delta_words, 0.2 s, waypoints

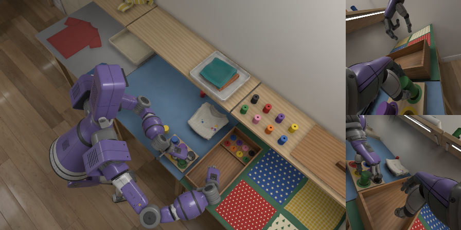R 209 1453 398, 4 99 13, 26 -14 96, 52, tips 15 13 125, 24 80 125, 6 81 125, -10 41 66. L 74 1548 518, 18 98 -5, -96 19 21, 35, tips 15 -20 124, 24 -70 125, 7 -70 125, -10 -43 56. Base. Camera 2353, 1 88 47, 100 -1 0

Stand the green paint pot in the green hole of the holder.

R right 0 ccw 1t500500500i500500500m500500500r500500500 L down 2 away 2 tipaway 0 close 15t501487498i499505499m499505499r500501500 B500500500
